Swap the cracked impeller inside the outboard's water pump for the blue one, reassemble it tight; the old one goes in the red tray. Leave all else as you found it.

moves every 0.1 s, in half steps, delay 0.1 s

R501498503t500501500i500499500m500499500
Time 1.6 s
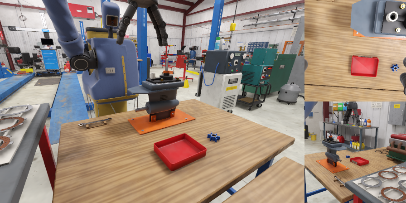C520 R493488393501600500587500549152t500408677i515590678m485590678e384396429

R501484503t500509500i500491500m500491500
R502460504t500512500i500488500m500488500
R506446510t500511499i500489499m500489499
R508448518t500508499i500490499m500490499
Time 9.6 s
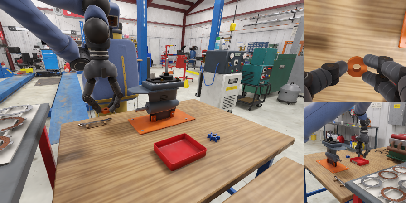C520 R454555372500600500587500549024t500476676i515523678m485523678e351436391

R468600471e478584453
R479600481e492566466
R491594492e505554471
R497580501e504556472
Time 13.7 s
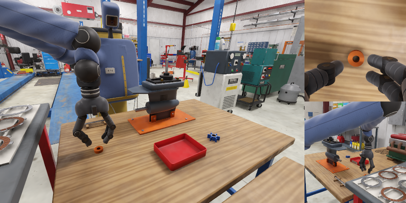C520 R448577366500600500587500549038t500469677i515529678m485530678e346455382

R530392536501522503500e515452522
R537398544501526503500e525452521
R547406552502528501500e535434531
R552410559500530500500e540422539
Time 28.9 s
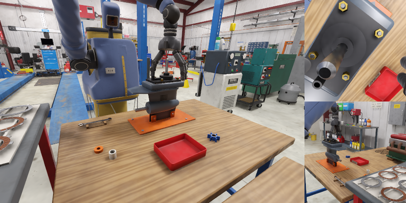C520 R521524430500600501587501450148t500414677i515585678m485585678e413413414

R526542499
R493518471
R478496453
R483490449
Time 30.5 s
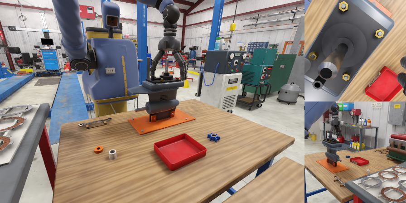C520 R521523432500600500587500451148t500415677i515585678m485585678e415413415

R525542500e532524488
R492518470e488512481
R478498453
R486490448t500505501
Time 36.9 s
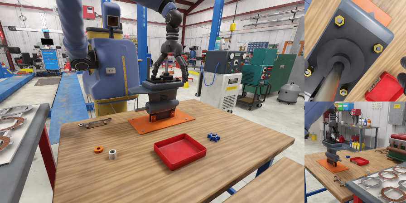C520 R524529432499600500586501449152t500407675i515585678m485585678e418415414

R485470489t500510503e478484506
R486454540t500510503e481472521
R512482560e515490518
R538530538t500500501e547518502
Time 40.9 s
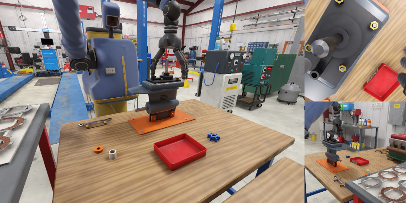C520 R522520425500600500587500451148t500415677i515585678m485585678e412412416

hold
R502500501
hold
hold
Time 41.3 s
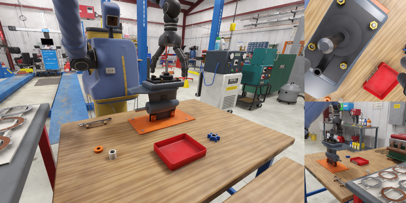C520 R522520425500600500587500451149t500413677i515585678m485585678e412412416

R487498534500486500500
R478498563500472500500
R472498578498466499500e482484511
R475498573500462500500e485482514
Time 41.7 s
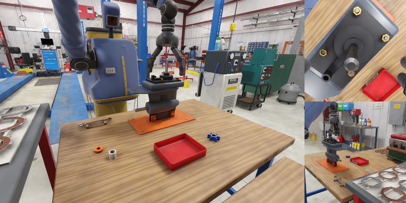C520 R519520433500600500593500462149t500413677i515585678m485585678e411411416

R482498547502442501500e490482517
R495498518502418501500e494482519
R501498503502404501500e494480522
R502498501502402501500
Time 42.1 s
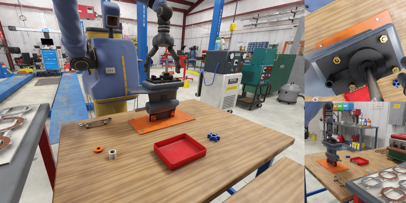C520 R516520441500600500598500518149t500413677i515585678m485585678e408405422

R501498503502402501500e496478528
R501498503500402500500
R501498503500402500500e497478530
R501498503501402498500e497478530
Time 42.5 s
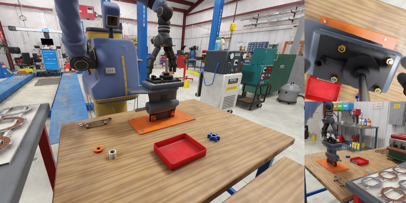C520 R516520441500600500563500578149t500413677i515585678m485585678e408400429

R500498500502402501500
R499496502500410500500
R501498503500442500500e501488519
R501498503
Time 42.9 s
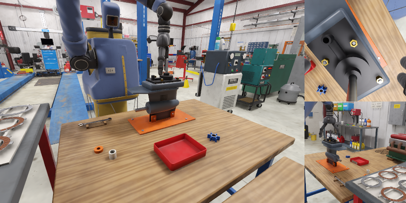C520 R516520440500600500507500600149t500413677i515585678m485585678e407396435

R501498503500496500500
R501498503
hold
hold
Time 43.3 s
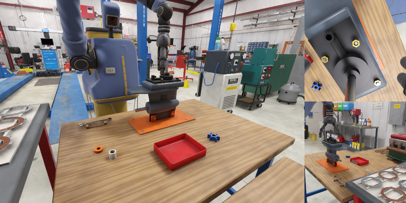C520 R516520440500600500506500600149t500413677i515585678m485585678e407396435

hold
hold
R501500503
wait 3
R483530522
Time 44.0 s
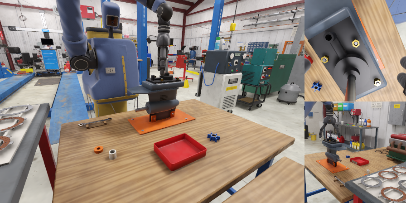C520 R516521440500600500506500600149t500413677i515585678m485585678e407396435

R468556540500502500500
R491546527
R530514503e534510501
R553500507e548506513
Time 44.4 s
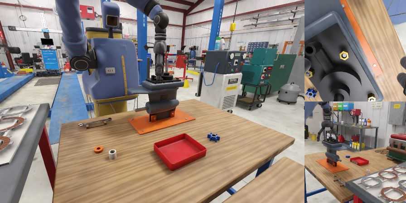C520 R513529445500600500507500600150t500413676i515585678m485585678e408398431

R555494517
R515470497t500509503
R471452470t500510503
R443482486t500503501
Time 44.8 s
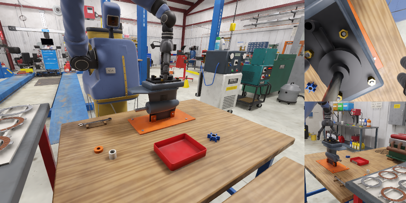C520 R518524443500600500507500600148t500414677i515585678m485585678e410397434

R451530521t500499500e476506482
R493540524
R535516506
R555500508
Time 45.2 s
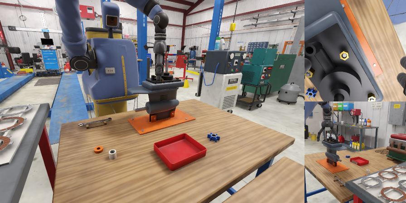C520 R513529445500600500507500600150t500413676i515585678m485585678e408398432

R553494516
R514470496t500509503e498492512
R470450472t500510503e450480506
R445480487t500504501e445490487
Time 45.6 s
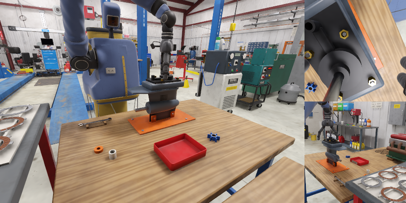C520 R519525444500600500507500600149t500413676i515585678m485585678e414398434

R451532521t500500501e477508476
R494542522t500498500
R535516506
R555500508
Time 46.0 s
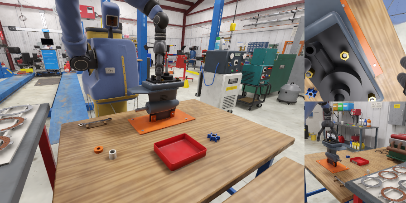C520 R513529445500600500507500600150t500413677i515585678m485585678e408398432

R553494516
R513470498t500509503e498492512
R470450472t500509503
R445480487t500505501
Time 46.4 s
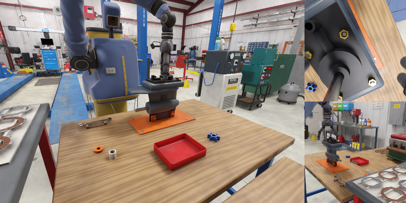C520 R518524443500600500507500600148t500414677i515585678m485585678e410397434

R453530522t500501500
R494540522t500498499
R535518506e537510503
R555500508t500498500e548506513
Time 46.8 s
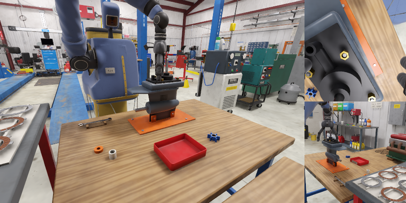C520 R514529444500600500508500600152t500410675i515585678m485585678e410399432

R552492518
R514468496t500509504
R470452472t500510503
R445482487
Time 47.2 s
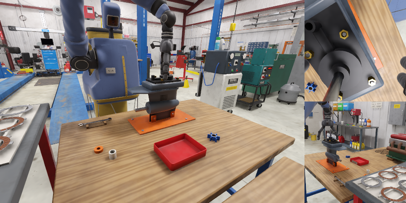C520 R518524443500600500507500600148t500414677i515585678m485585678e410397434

R453532522t500501500e478506483
R494540522t500498499
R535516506
R555500508
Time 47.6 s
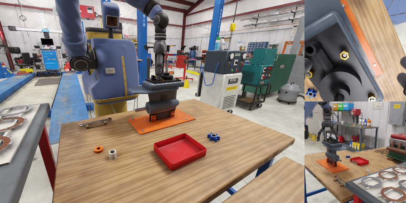C520 R513529445500600500507500600149t500414676i515585678m485585678e408398432

R553492516t500503502
R515470497t500509504
R470450472t500509504e451480505
R445482487e445488492
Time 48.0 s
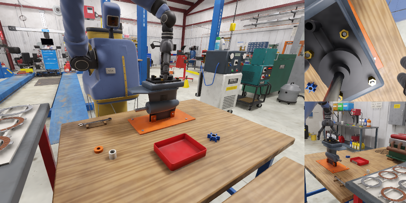C520 R520525444500600500507500600149t500413677i515585678m485585678e414399434

R451532521t500500499e477506480
R493542524t500498499
R535516506
R555500508
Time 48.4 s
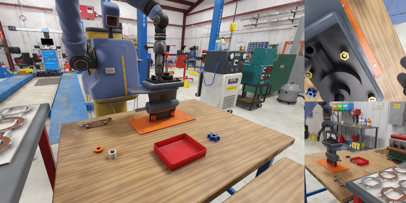C520 R513529445500600500507500600150t500413676i515585678m485585678e408398432

R553492516
R514468499t500509503e499492513
R470450472t500510503e450480506
R445482487t500505502e447490488
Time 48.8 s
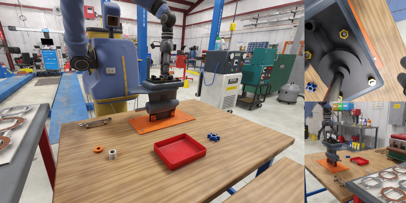C520 R519525444500600500507500600150t500413676i515585678m485585678e414398434

R451532521t500500501e478508478
R494542522t500498500
R535516506t500498499
R555500508
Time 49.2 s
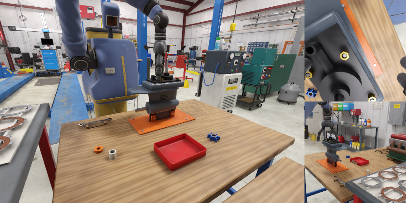C520 R513529445500600500507500600150t500413677i515585678m485585678e408398432

R553494516
R515470497t500509503
R474446469t500510503e452480507
R465452469t500505502
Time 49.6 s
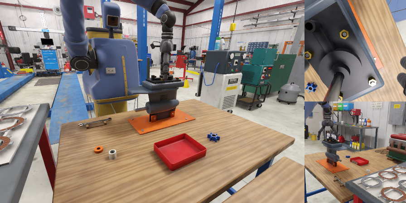C520 R518524442500600500507500600148t500414676i515585678m485585678e410397434

R485480487t500500501
Rt500498500
hold
hold
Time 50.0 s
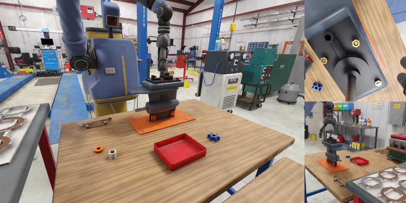C520 R516521440500600500507500600149t500414677i515585678m485585678e408396435

R498496503
R496496502
R498496503
hold
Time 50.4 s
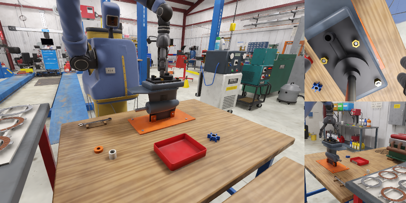C520 R516521440500600500507500600149t500414677i515585678m485585678e407396435

hold
R501498503
hold
R490514513
R472542533
R479548534
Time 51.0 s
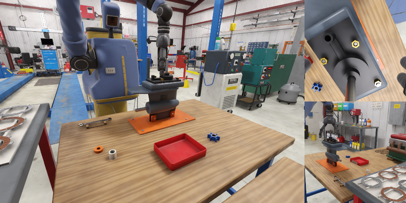C520 R514523442500600500507500600149t500414677i515585678m485585678e407397433

R511526513
R544504504e542506508
R558500515e551506515
R538482510t500506502
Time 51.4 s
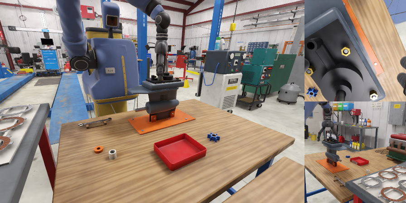C520 R515528444500600500508500600152t500408675i515585678m485585678e411399432

R492456482t500510503
R453462473t500508502
R441510506t500502501e457500483
R472540525t500499500e497510485
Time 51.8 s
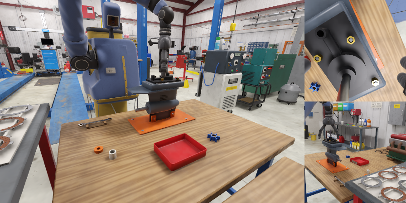C520 R516523442500600500507500600148t500415677i515585678m485585678e408397434

R517528514
R548506504
R557498514
R536482509
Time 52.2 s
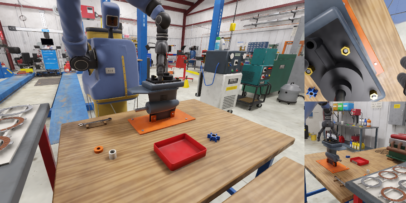C520 R517528444500600500508500600152t500406674i515585678m485585678e413399433

R492456482t500510504e473484512
R454462476t500508503
R443510507t500502501
R472542525t500499499
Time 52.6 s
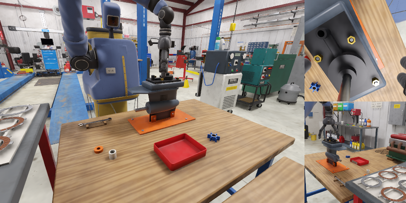C520 R516523442500600500507500600148t500415677i515585678m485585678e408396434

R515530513t500498499
R547506506
R557498516e551506515
R536480509
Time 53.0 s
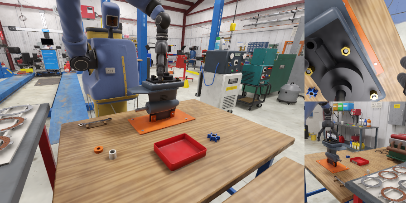C520 R515529444500600500508500600152t500408674i515585678m485585678e411399432

R490454481t500510504
R455462474t500508503
R443510507t500502501
R472542525t500499500e498510483
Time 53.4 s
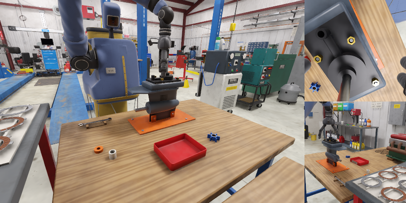C520 R514523442500600500507500600147t500415677i515585678m485585678e406397432

R515530513
R547506506
R557498516
R536482509
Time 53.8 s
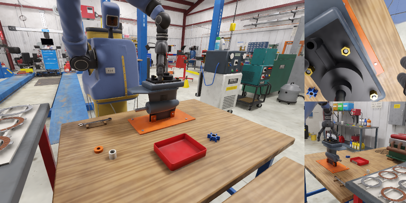C520 R515529444500600500508500600152t500408675i515585678m485585678e411399432

R492456482t500511503e473484512
R454462476t500509502
R444508510t500503501
R472540525t500499500
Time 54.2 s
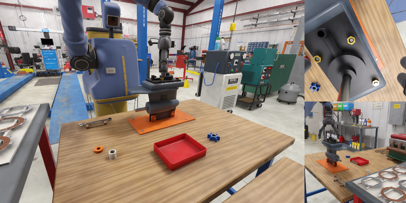C520 R514523442500600500507500600147t500416677i515585678m485585678e406397433

R516530512t500498500
R547508502
R559498510t500499500e551506515
R551484515t500506502
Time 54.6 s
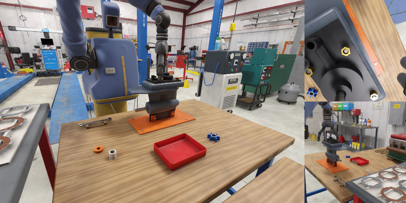C520 R517529444500600500508500600152t500407674i515585678m485585678e413399433

R532462509t500509503
R486456501
R430470502t500501500
R417502504t500499500e432492482
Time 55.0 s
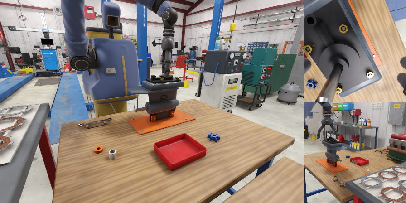C520 R519523446500600500507500600148t500415677i515585678m485585678e408396435

R453534506e477506480
R505542503
R541526493
R551506495
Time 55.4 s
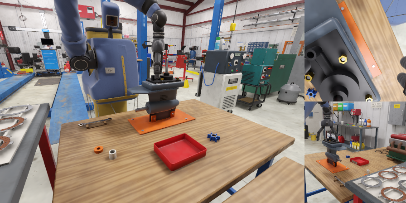C520 R512528445500600500507500600149t500414677i515585678m485585678e409398432

R555498508
R549484514t500506502
R530462508t500508503
R486454501t500504501e469482515
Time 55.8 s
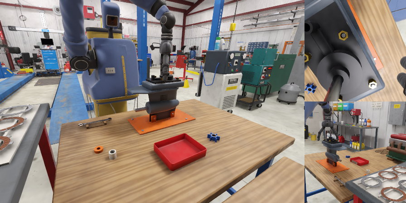C520 R522527445500600500507500600150t500412676i515585678m485585678e416399435

R429470504t500501500e429480499
R418502507t500499500e431492484
R453534506e478510474
R504544500
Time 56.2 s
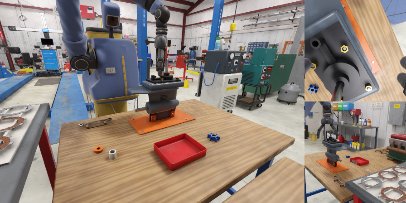C520 R512523446501600500507500600148t500414677i515585678m485585678e405396434

R538526494
R548504493
R552498497
R546480501t500506502
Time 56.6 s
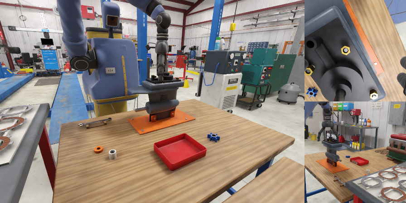C520 R516529444500600500508500600152t500408675i515585678m485585678e411399432

R529450502t500507502e508486527
R511442501t500502500
R501466503
Rt500499500
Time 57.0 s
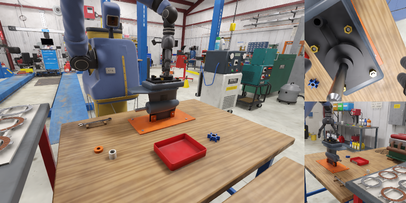C520 R522521444500600500507500600148t500415677i515585678m485585678e413397437

Rt500499500
R503498502
hold
hold
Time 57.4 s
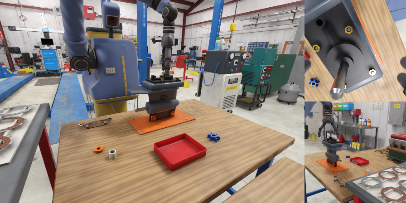C520 R522520444500600500507500600149t500414677i515585678m485585678e413396437

R502498504
hold
hold
hold
